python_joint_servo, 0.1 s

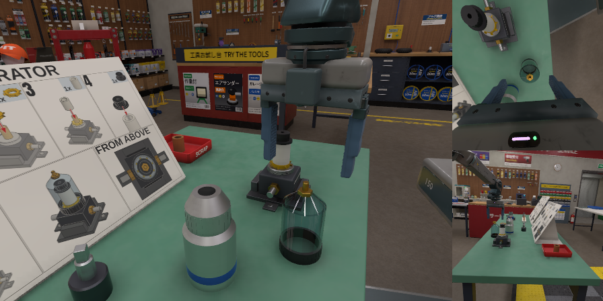R joints 2 27 44 97 -21 65 -21, 489 255 945, 0 -1 -100, -93 36 0, 90. Torso joints 410. Camera 518 579 1085, 21 -90 -38, -98 -22 -3
arm.servo_j([0.035, 0.468, 0.766, 1.692, -0.359, 1.129, -0.366])
arm.gripper.move(0.090)
torso.move(0.410)

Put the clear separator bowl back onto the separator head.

arm.servo_j([0.071, 0.514, 0.850, 1.702, -0.431, 1.122, -0.603])
